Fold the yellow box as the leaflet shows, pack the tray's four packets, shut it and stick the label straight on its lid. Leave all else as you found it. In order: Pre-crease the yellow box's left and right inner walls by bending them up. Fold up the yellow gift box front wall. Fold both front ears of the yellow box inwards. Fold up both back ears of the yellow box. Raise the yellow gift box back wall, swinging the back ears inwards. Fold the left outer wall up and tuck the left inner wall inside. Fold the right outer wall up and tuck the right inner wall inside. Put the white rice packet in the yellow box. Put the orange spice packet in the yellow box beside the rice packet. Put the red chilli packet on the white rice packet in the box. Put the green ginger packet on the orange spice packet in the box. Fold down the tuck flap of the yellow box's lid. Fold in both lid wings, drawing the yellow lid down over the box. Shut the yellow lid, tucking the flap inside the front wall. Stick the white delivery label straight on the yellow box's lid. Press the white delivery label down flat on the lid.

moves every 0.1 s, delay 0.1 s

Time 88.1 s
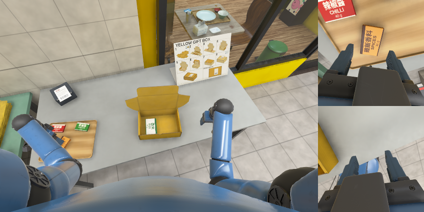C558 R565694341500599514600500499060e552649255 L353705320500600500592500460074e415643270

L500535498500498500500
L500528500500499500500
L500521500
L500514500
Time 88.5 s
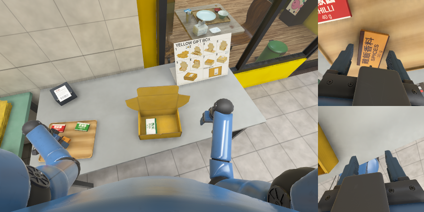C558 R565694341500599514600500499060e552649255 L353719319501600500593499463074e414642271

L500506499
hold
L500500500
L500500500500500500497
hold
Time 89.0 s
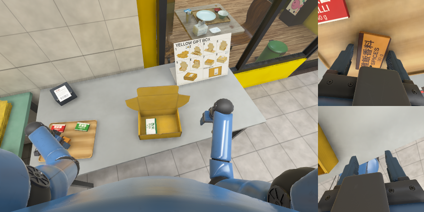C558 R565694341500599514600500499060e552649255 L353722319500600500593500463074e413641271

hold
hold
L500500500500500500497
hold
L500500500500500500497
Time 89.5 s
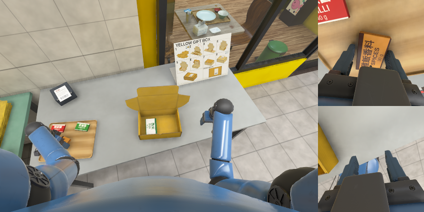C558 R565694341500599514600500499060e552649255 L353722319500600500593500463068e413641271

hold
L500500500500500500497
hold
L500500500500500500497
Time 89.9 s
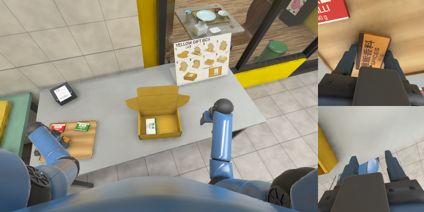C558 R565694341500599514600500499060e552649255 L353722319500600500593500463062e413641271

hold
L500500500500500500497
hold
L501500500500500500497
hold
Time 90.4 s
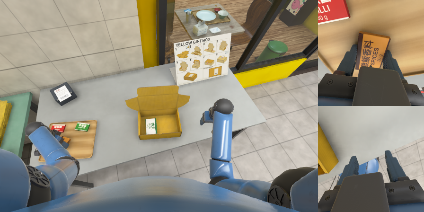C558 R565694341500599514600500499060e552649255 L353722319500600500593500463057e413641271

hold
L500500500
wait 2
L500485500
L504472501
L518473503500498500500
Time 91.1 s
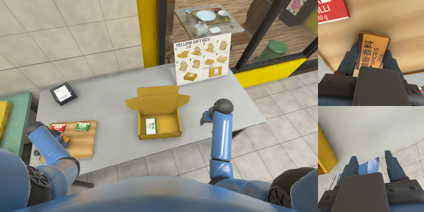C558 R565694341500599514600500499060e552649255 L353719319500600500593500463057e414642271

L534480506500497499500
L545487508500497499500
L551492509500496500500
L552495510500496500500
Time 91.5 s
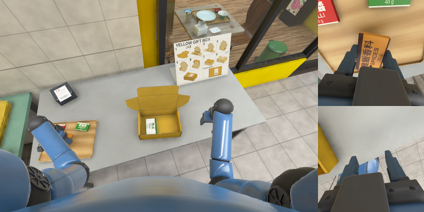C558 R565694341500599514600500499060e552649255 L366710322500600500594500466057e423646266

L551495510500496500500
L551495509500496499500
L551495509500496499500
L552495510500495499500
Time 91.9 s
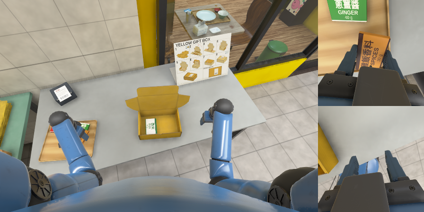C558 R565694341500599514600500499060e552649255 L389707326500600500596500472057e434649260

L552495510500495499500
L551495510500496499500
L551495510500496500500
L551495510500496500500
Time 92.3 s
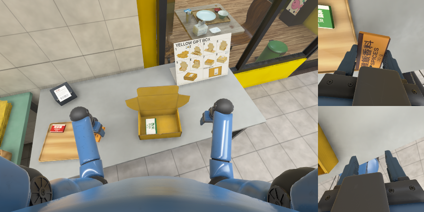C558 R565694341500599514600500499060e552649255 L412705330500600500598500479057e440649255

L551495510500496499500
L551495510500496499500
L552495511500496499500
L552495511500496499500
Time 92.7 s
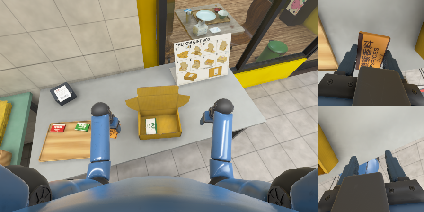C558 R565694341500599514600500499060e552649255 L435703334499600500599500485057e442649255

L551494511500496499500
L551494510500496499500
L552495510500495499500
L552495511500495500500
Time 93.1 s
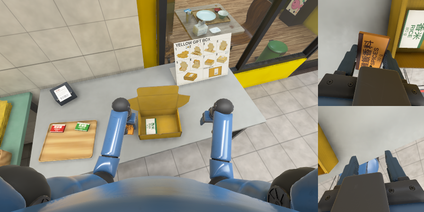C558 R565694341500599514600500499060e552649255 L458700339500600500600500492057e445649260

L551494511500496500500
L551494511501496499500
L552495511501496499500
L552494510500496499500
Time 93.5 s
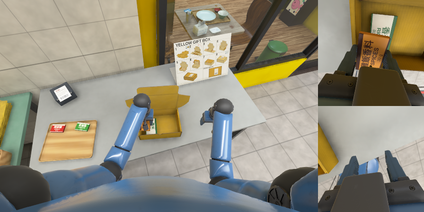C558 R565694341500599514600500499060e552649255 L481698343500600500600500499057e451647269

L551494510500496499500
L551494510500496499500
L548494509500496500500
L529496506
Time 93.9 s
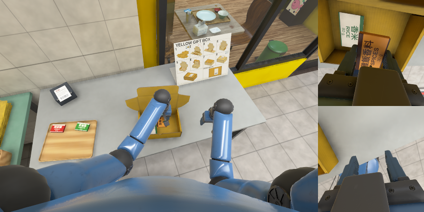C558 R565694341500599514600500499060e552649255 L504696347500600500600500505057e462642279

L509499502
L499500500500500499500
L498499499
L499502499
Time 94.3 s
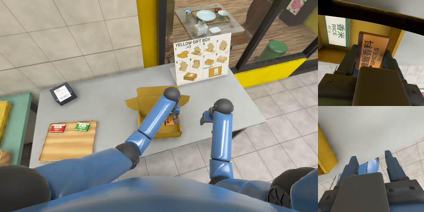C558 R565694341500599514600500499060e552649255 L511695349500600500600500507057e466639283

L500517500
L500532500
L500536500
L500535500
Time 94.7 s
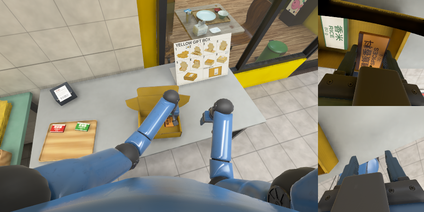C558 R565694341500599514600500499060e552649255 L511703349500600500600500507057e466639283

L500533500
L500529500
L500522500
L500514500500500500514
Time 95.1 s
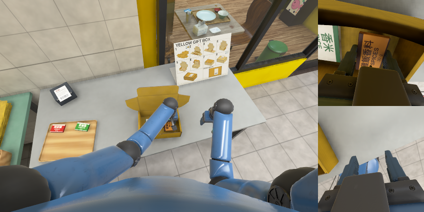C558 R565694341500599514600500499060e552649255 L511718349500600500600500507057e468638285

L500506500
hold
hold
hold
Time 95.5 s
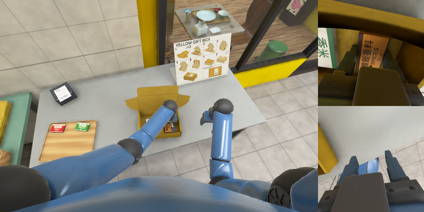C558 R565694341500599514600500499060e552649255 L511722349500600500600500507065e469637286

hold
L500500500
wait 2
L500478500
L500455500
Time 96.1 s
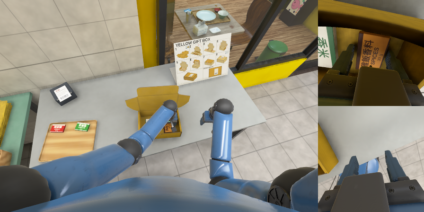C558 R565694341500599514600500499060e552649255 L511721349500600500600500507071e468638285

L500448499
L497451499500499500497
L482463499501496501500
L465477499502492503500
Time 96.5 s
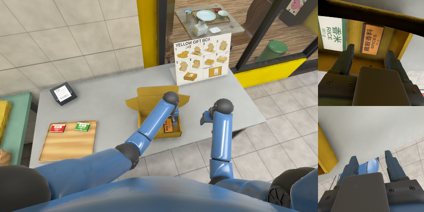C558 R565694341500599514600500499060e552649255 L511701349500600500600500508071e466640282

L453490499503488504497
L446499498503487504500
L444503497503487504500
L445503498504486504500
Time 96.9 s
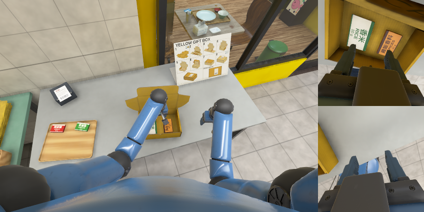C558 R565694341500599514600500499060e552649255 L492695348496600504597503523065e457644275

L446503498504486505500
L447503498503487505500
L446503499504487505497
L446503499504486504500
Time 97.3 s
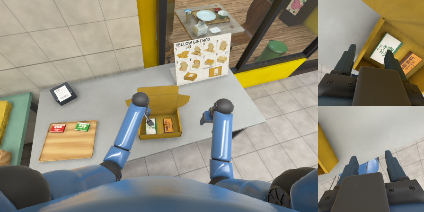C558 R565694341500599514600500499060e552649255 L467696348488599508590507543065e449647268

L446504498503486504500
L445503498504487505500
L446503498504487505500
L446503498504487504500
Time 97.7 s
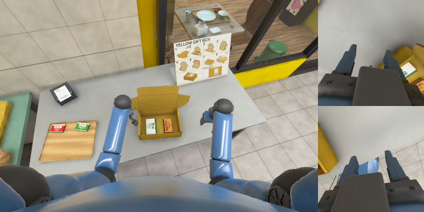C558 R565694341500599514600500499060e552649255 L443698347480597511578509562062e445649262

L447503499504487504500
L446503499504486505500
L446503499503486505500
L446503499503487505500
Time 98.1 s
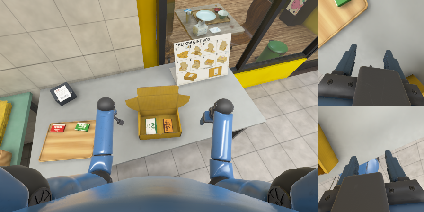C558 R565694341500599514600500499060e552649255 L419700347472595511563509577062e442649260

L446503499504487504500
L446503499504487504500
L446502499504487505500
L446502499504486505500
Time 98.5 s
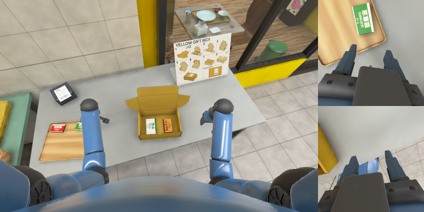C558 R565694341500599514600500499060e552649255 L394701346465593509545508589062e438648264

L446503499504486504500
L446503500504487504500
L446502499503487505500
L446502499503487505500
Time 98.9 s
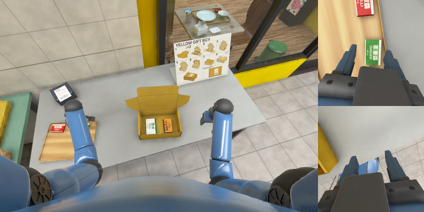C558 R565694341500599514600500499060e552649255 L370703345457590507525505597062e431646270

L446502500504487504500
L450502500504488504500
L469501500503492503500
L490500500501497501500
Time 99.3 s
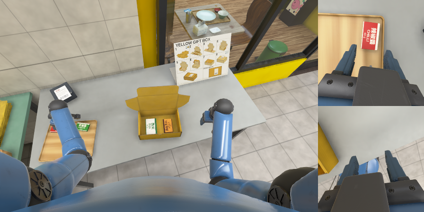C558 R565694341500599514600500499060e552649255 L347704345451587502505501600062e421642278

L500499501
hold
hold
hold
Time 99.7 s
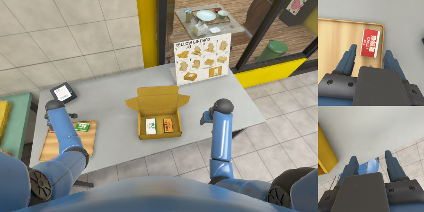C558 R565694341500599514600500499060e552649255 L344704345450587501503500600062e419641280

L485515500500499500500
L473529498500497500500
L480532498
L492529500500499500500
